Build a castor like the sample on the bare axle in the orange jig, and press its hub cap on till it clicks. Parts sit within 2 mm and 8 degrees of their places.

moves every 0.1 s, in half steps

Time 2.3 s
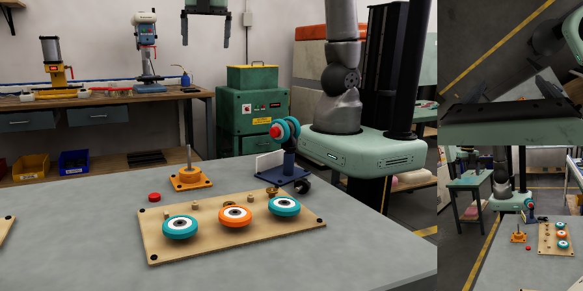C517 R490498488494599509598508479110e581429499

hold
R500502490500496500500
R498506473502492500500
R499514445504480499500
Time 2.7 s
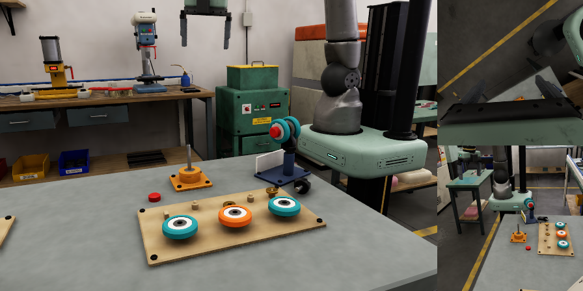C517 R489499484494599510598508484110e581429499

R498520416504466499500
R495526396506456499500
R495528386508448499500
R495532384510442500500
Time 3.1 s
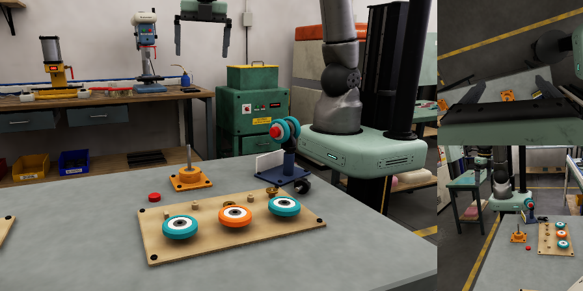C517 R488505460491599513598506521110e574431493

R495530384510438502461
R493530385508434503500
R492530387508434503500
R494532392509434506500
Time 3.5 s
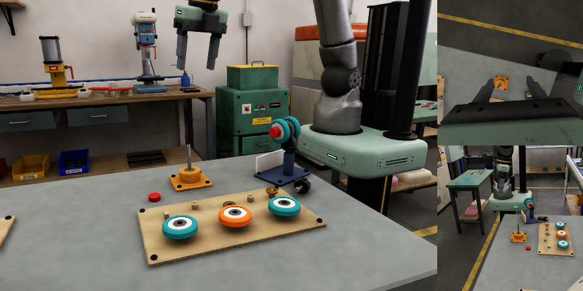C517 R486512435483598514576504565071e565435484

R494532392507432507500
R494530392507432507500
R493530393507434509500
R494532392504434511500
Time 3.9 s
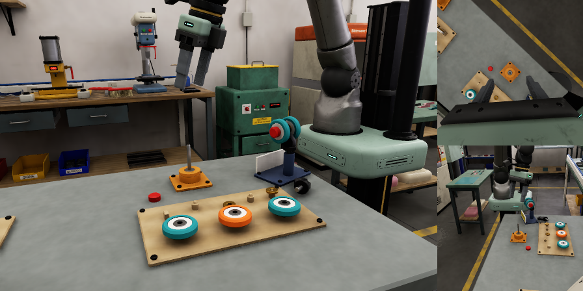C517 R484519411471595507533502594071e558440475

R494532392502434511500
R494536390500434510500
R494538388500434510500
R495540386500434512500
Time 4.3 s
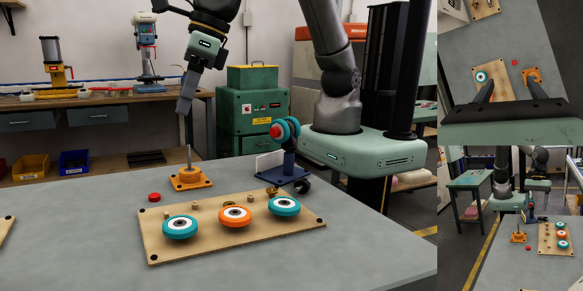C517 R482527386464593493482501598071e551447466

R493544383498436512500
R495548384496440510500
R497552384495444507500
R497556396495452507500
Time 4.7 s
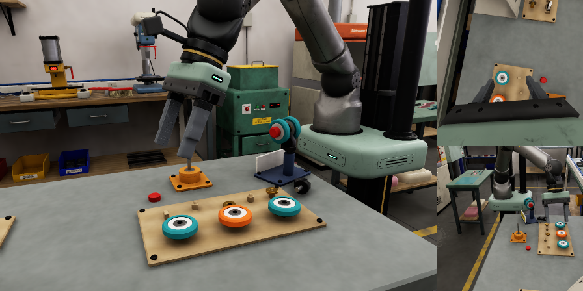C517 R481538361466591475441500581071e541460455

R496558416495460507500
R497552443495474503500
R499538471
R498522489498498502500
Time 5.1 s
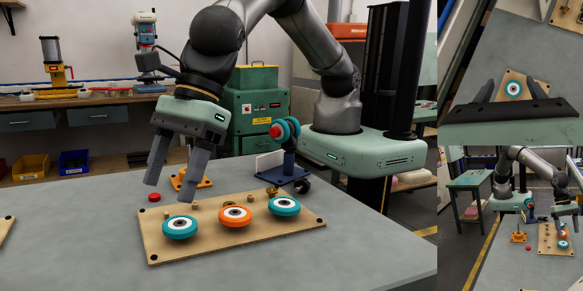C517 R480548350468589468429500571071e536471448

hold
hold
hold
R499502504500500500494
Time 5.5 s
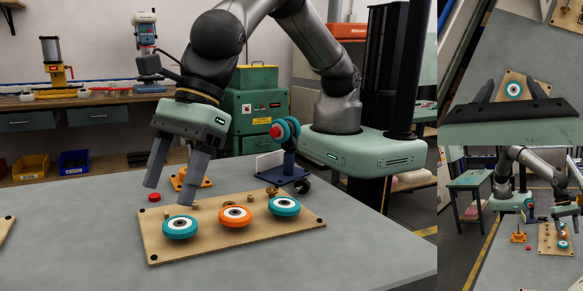C517 R480548350468589468429500570069e536471448

R506514513
R511532522
R511556522500500498500
R507572517
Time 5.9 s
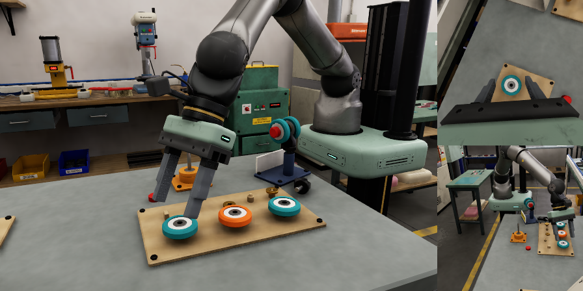C517 R482557354468589468429500570065e535470449

R505560509
R504534503
R502514500
hold
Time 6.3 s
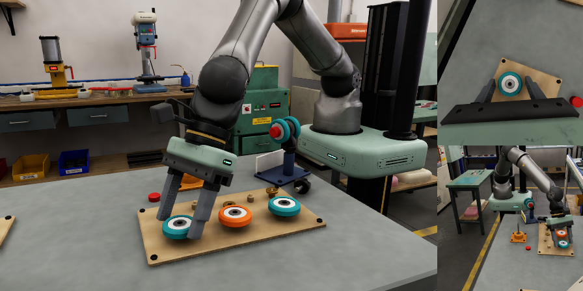C517 R482564355468589468429500570065e535472448

hold
R500500500500502500478
hold
hold
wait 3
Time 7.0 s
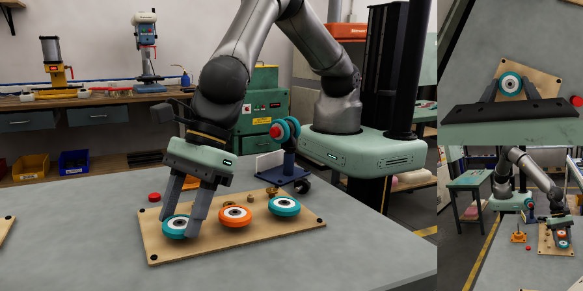C517 R482564355468589468430500571053e535472448

R500480502
R499458506
R499434528500504500500
R497424552500508500500
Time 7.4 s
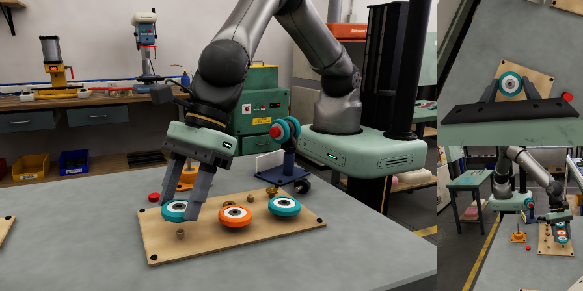C517 R482556357468589468430500572053e536467451

R497430577500510500500
R497452593502512498500
R495468603502512498500
R496478607500512500500
